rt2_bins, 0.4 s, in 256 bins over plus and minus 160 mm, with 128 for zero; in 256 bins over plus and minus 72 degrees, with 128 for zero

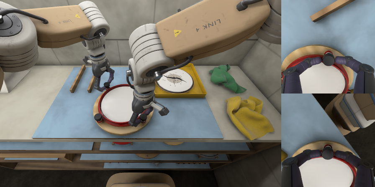R 343 -9 66, 0 0 -100, -74 67 0, 31, tips 0 -24 130, 0 23 131. L 519 164 67, 0 0 -100, 92 -40 0, 30, tips 0 24 129, 0 -23 131. Base. Head 0 49. Camera 109 1 484, 66 0 -75, 0 -100 0

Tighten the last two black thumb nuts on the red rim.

0 128 127 128 128 128 219 193 128 128 128 128 128 128 128 128 128 128 128 218 194 128 128 129 128 128 128 128 128 128 128 128
